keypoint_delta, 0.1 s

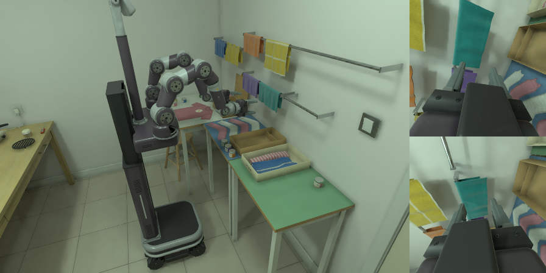R 261 595 1344, 88 17 45, -14 98 -11, 58. L 192 601 1509, 98 18 11, -17 98 -11, 56. Base. Camera 927, -3 50 86, 100 6 0

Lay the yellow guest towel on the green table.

R508496502493460497513471508 L514496503514472506492459500 B500500500
